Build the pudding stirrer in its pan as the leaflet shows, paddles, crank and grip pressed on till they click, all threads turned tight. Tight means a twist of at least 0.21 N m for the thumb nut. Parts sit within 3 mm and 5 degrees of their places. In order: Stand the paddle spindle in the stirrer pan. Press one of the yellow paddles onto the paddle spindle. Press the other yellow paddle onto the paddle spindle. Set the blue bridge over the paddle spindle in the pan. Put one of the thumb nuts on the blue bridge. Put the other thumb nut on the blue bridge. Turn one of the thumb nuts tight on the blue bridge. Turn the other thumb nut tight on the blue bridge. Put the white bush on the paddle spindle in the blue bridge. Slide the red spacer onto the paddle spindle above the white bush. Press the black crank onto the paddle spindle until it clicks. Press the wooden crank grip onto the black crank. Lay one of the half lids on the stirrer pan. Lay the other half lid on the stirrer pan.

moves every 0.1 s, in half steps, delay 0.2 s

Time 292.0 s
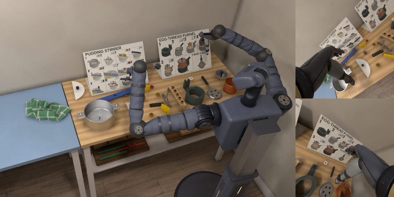C546 R611792650500600500476500597096t515488623i521606624m504606625r487607622l472604602e692771609 L505795566500600500524500403096t515512623i521394624m504394625r487393622l472396602e509804489

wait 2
Le500514513
Le500524530
Le501526534
Le502524536
Le503526538
Le504524539
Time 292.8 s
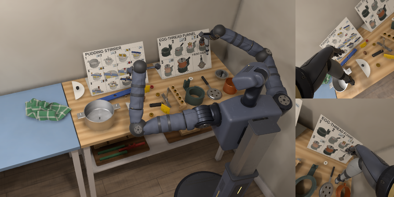C546 R611792650500600500476500597096t515488623i521606624m504606625r487607622l472604602e691771609 L505795566500600500524500403096t515512623i521394624m504394625r487393622l472396602e510810496

hold
hold
hold
hold
hold
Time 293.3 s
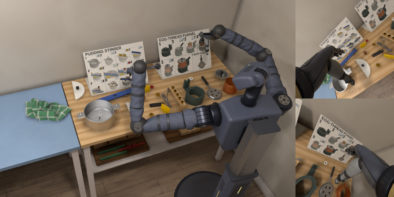C546 R611792650500600500476500597096t515488623i521606624m504606625r487607622l472604602e691771609 L505795566500600500524500403096t515512623i521394624m504394625r487393622l472396602e510813501

R499500498498500504500
R494502495496502508500
R488502491494504512500e503500500
R486504488489504516500e507498500
R484504485487506520500e508502501 Le500504507
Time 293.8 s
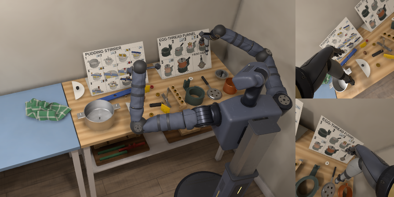C546 R609793649494600497478501597096t515488623i521606624m504606625r487607622l472604602e692772609 L505795566500600500524500403096t515512623i521394624m504394625r487393622l472396602e510813501

R477502482483508525500e508502501
R473502477480510530500e510504503
R473500473477512532500e512506503
R472496469471512534500e517506502
R469492465466516538500e518502501
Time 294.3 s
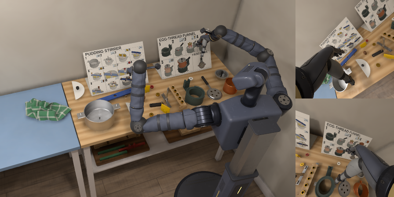C546 R602793643469594482484513598096t515488623i521606624m504606625r487607622l472604602e695773609 L505795566500600500524500403096t515512623i521394624m504394625r487393622l472396602e510814502

R468488464460518540500e518506501
R470480463454520542500e521508502
R470474463448524544500e520508503
R473468460442526543500e520508503
R477462462435528540500e523506501
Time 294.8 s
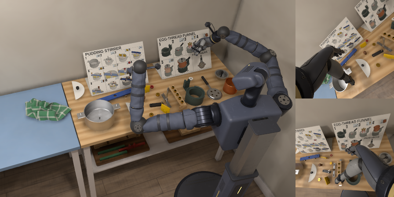C546 R591788632432561459490547588096t515488623i521606624m504606625r487607622l472604602e700774610 L505795566500600500524500403096t515512623i521394624m504394625r487393622l472396602e510814501

R481454464428528541500e527508500
R486448471420528540500e526514501
R493446478413530537500e526512501
R500444487407530536500e532510499
R505442494402528533500e529512499
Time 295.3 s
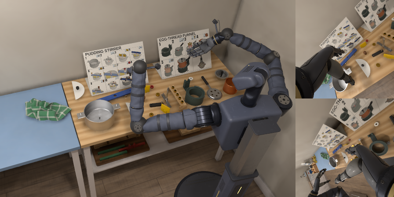C546 R585772623408499461482590539096t515488623i521606624m504606625r487607622l472604602e707777610 L505795566500600500524500403096t515512623i521394624m504394625r487393622l472396602e510814501

R511444502395526530500e530512497
R518448511390524529500e530512497
R523454521385522526500e532512496
R527462527382518525500e528514497
R531470532379516525500
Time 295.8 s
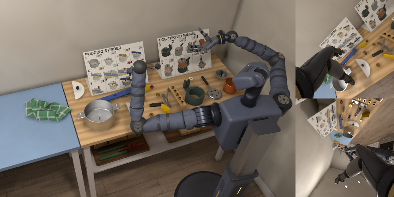C546 R589755627411456514455576453096t515488623i521606624m504606625r487607622l472604602e715779609 L505795566500600500524500403096t515512623i521394624m504394625r487393622l472396602e510814501

R535480537376514525500
R537486540375510526500
R538496544373510527500
R540504547370512529500
R542514546368514533500
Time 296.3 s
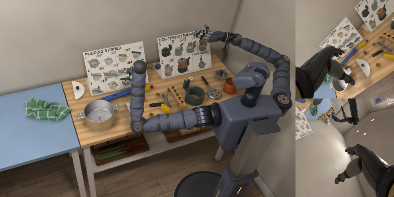C546 R599752639425489565439477425096t515488623i521606624m504606625r487607622l472604602e724782607 L505795566500600500524500403096t515512623i521394624m504394625r487393622l472396602e510814502

R543524545372518535500
R542532543382522533500e524510492
R539540536399526525500
R535546527415530516500
R534550515428532506500
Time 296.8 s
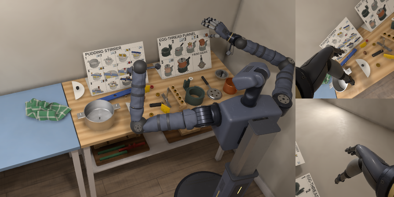C546 R611761651432544558452413509096t515488623i521606624m504606625r487607622l472604602e731784605 L505795566500600500524500403096t515512623i521394624m504394625r487393622l472396602e510814502

R534552505440532497500
R534554495448530491500e502492499
R535556487455526486500e500498500
R536556481460524483500e497492500
R537552475465522479500e497490500
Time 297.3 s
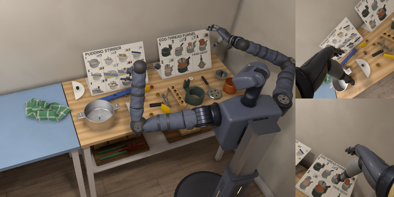C546 R621778651448574542463436567096t515488623i521606624m504606625r487607622l472604602e732783604 L505795566500600500524500403096t515512623i521394624m504394625r487393622l472396602e510814501

R537550470466520478500e496492501
R539546466468518477500e496492501
R540542463472516476500
R539536461475514476500
R538532464478512477500
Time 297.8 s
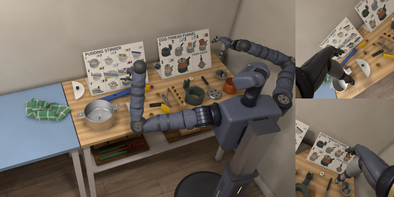C546 R632792642471593523468468589096t515488623i521606624m504606625r487607622l472604602e732780604 L505795566500600500524500403096t515512623i521394624m504394625r487393622l472396602e510814502

R537528465480510480500e500498500
R533522468483508480500e497502502
R531518472484506482500
R527514475488506484500
R523510478490506487500
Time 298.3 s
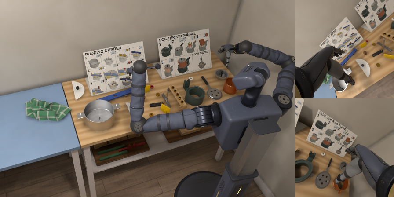C546 R643800632491599507473491596096t515488623i521606624m504606625r487607622l472604602e732779604 L505795566500600500524500403096t515512623i521394624m504394625r487393622l472396602e510814502

R518508481492504489500
R513506488494502492500
R508504494496500495500
R503500498
hold
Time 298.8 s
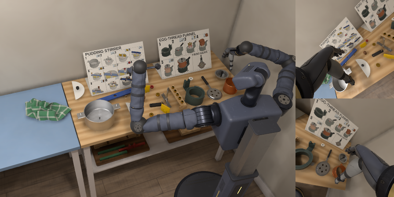C546 R648802627500600500476500597096t515488623i521606624m504606625r487607622l472604602e732778604 L505795566500600500524500403096t515512623i521394624m504394625r487393622l472396602e510814502

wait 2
B500500502
B500500507
B500500514
B500500521
L498500497 B500500528
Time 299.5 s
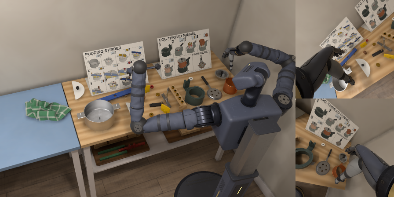C546 R646802627500600500474500597096t515488623i521606624m504606625r487607622l472604602e730778605 L504795564500600500525500403096t515512623i521394624m504394625r487393622l472396602e510814499

R499500498 B500500535
B500500541
R499500498 B500500546
B500500552
L500500497 B500500557
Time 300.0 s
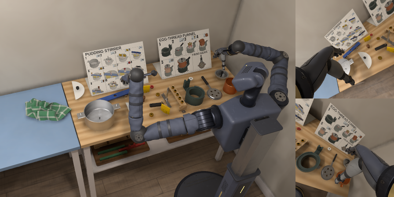C546 R630802626500600500462500593096t515488623i521606624m504606625r487607622l472604602e714778616 L497795545500600500537500407096t515512623i521394624m504394625r487393622l472396602e512814479

B500500562
R499500498 B500500566
B500500570
B500500574
B500500577
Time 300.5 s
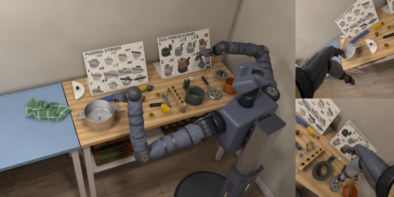C546 R600802617500600500442500581096t515488623i521606624m504606625r487607622l472604602e683778628 L490795508500600500558500419096t515512623i521394624m504394625r487393622l472396602e521814446

B500500579
B500500580
R500498500 B500500582
L502498499 B500500583
B500500583
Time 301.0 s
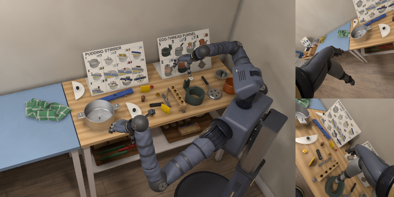C546 R567802597500600500420500560096t515488623i521606624m504606625r487607622l472604602e642778632 L495795460500600500580500440096t515512623i521394624m504394625r487393622l472396602e542814410

B500500582
B500500580
B500500579
B500500577
B500500574
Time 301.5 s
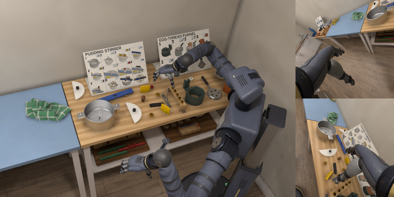C546 R540802567500600500405500532096t515488623i521606624m504606625r487607622l472604602e601778623 L515795413500600500595500468096t515512623i521394624m504394625r487393622l472396602e575814381

B500500570
B500500566
B500500561
L500500503 B500500557
B500500552
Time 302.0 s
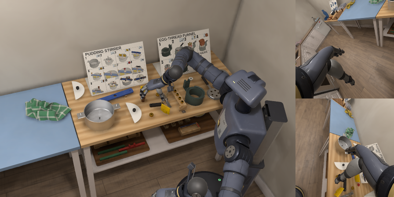C546 R525802535500600500400500505096t515488623i521606624m504606625r487607622l472604602e570778606 L543795380500600500600500494096t515512623i521394624m504394625r487393622l472396602e609814366

R501500502 B500500546
B500500539
B500500533
R500500503 B500500527
L498500501 B500500521
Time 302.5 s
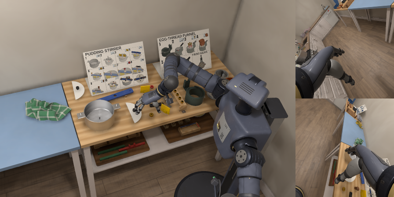C546 R521802512500600500401500487096t515488623i521606624m504606625r487607622l472604602e553778591 L566795363500600500599500512096t515512623i521394624m504394625r487393622l472396602e632814361

R500500503 B500500514
L497500502 B500500507
B502500502
L500498503 B509500500
R498502501 B518500499
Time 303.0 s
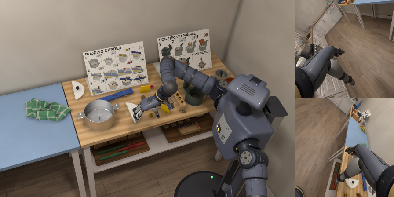C546 R520802505500600500402500481096t515488623i521606624m504606625r487607622l472604602e548778587 L573795359500600500598500518096t515512623i521394624m504394625r487393622l472396602e638814360

B526500499
B534500499
B542500500
B549500500
B554500500
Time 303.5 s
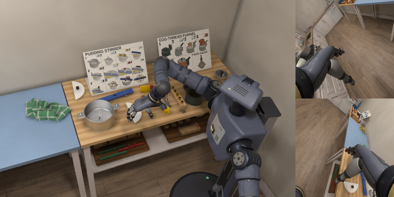C546 R507802502500600500402500481096t515488623i521606624m504606625r487607622l472604602e532778584 L560795356500600500598500518096t515512623i521394624m504394625r487393622l472396602e622814357

B559500500
B564500500
B567500500
B568500501
B568500501
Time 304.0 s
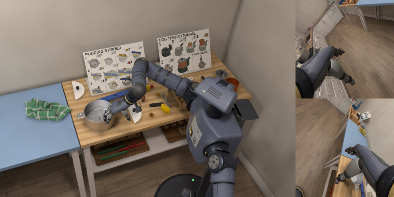C546 R475802496500600500402500481096t515488623i521606624m504606625r487607622l472604602e499778578 L528795351500600500598500518096t515512623i521394624m504394625r487393622l472396602e589814351

B568500500
B566500500
B563500500
B560500500
B555500500
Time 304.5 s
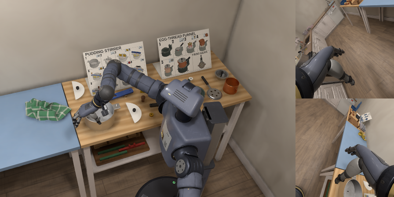C546 R438802489500600500402500481096t515488623i521606624m504606625r487607622l472604602e463778571 L491795343500600500598500518096t515512623i521394624m504394625r487393622l472396602e553814344

B549500500
B542500500
B535500500
B527500500
B518500500
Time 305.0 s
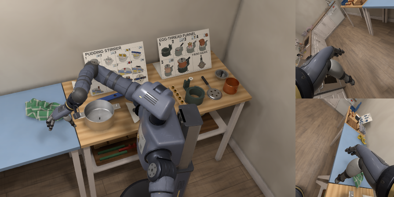C546 R411802484500600500402500481096t515488623i521606624m504606625r487607622l472604602e437778566 L464795338500600500598500518096t515512623i521394624m504394625r487393622l472396602e527814340

B509500500
B503500499
B500500493
B499500485
B499500476
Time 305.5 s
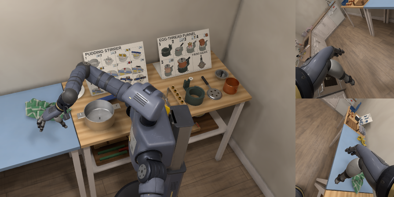C546 R404802483500600500402500481096t515488623i521606624m504606625r487607622l472604602e433778566 L457795337500600500598500518096t515512623i521394624m504394625r487393622l472396602e521813339

B500500469
R498500504 L497500502 B500500461
B500500455
R502500503500502500500 B500500448
B500500443
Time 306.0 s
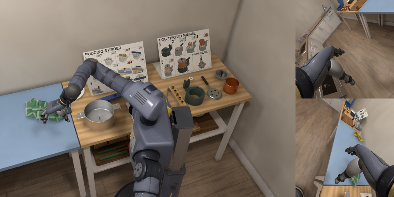C546 R406802498500600500400500493096t515488623i521606624m504606625r487607622l472604602e446778578 L441795347500600500600500507096t515512623i521394624m504394625r487393622l472396602e504814341

L500498503 B500500437
B500500432
L500500503 B500500428
R501498502 B500500425
B500500422
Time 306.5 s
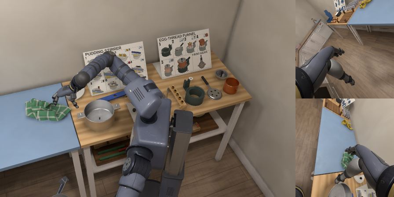C546 R415802528500600500402500518096t515488623i521606624m504606625r487607622l472604602e473778597 L413795373500600500599500483096t515512623i521394624m504394625r487393622l472396602e471813353

B500500420
R501500502 B500500419
B500500419
B500500419
B500500420
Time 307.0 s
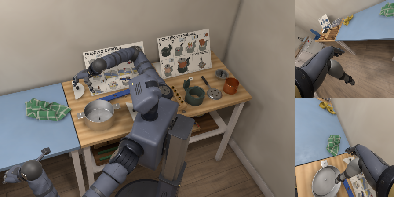C546 R436802561500600500411500547096t515488623i521606624m504606625r487607622l472604602e513778609 L387795414500600500589500454096t515512623i521394624m504394625r487393622l472396602e436813378

B500500422
B500500425
B500500428
B500500433
B500500438
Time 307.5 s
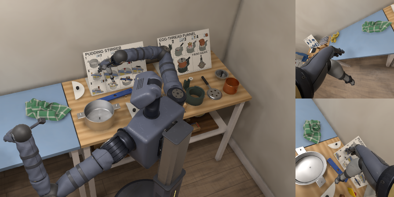C546 R466802586500600500429500571096t515488623i521606624m504606625r487607622l472604602e553778609 L375795460500600500571500429096t515512623i521394624m504394625r487393622l472396602e411813410

B500500443
R499500498 B500500449
B500500455
R499500498 L499500498 B500500462
B500500470
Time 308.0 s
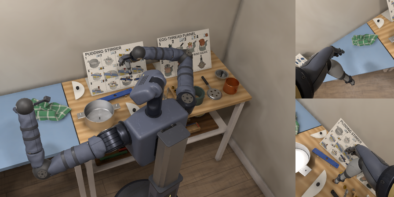C546 R492802599500600500447500585096t515488623i521606624m504606625r487607622l472604602e580778602 L376795496500600500553500415096t515512623i521394624m504394625r487393622l472396602e400813438

L499500496 B500500478
B500500485
R496498498 B500500493
hold
R499500498 L499500498
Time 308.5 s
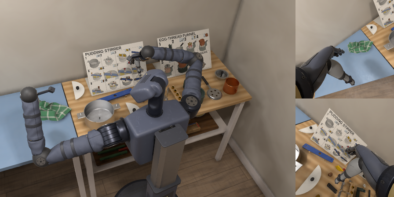C546 R503802602500600500455500589096t515488623i521606624m504606625r487607622l472604602e590778598 L378795510500600500545500411096t515512623i521394624m504394625r487393622l472396602e397814448

hold
hold
hold
hold
Rr500497501
Ri501500500m501500500r500476499l501488505
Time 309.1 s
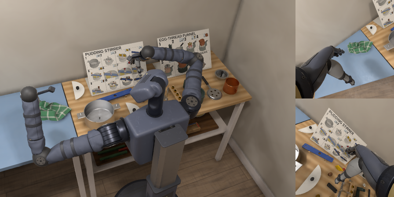C546 R503802602500600500455500589096t515488623i521606624m504606625r487607622l472604602e589778598 L378795509500600500545500411096t515512623i521394624m504394625r487393622l472396602e397814448

Ri502500500m502500500r501442481l504457504
Rr502440455l507437481
Ri502500500r503461449l506450456
Rl503477457
Rr501499488l500498475
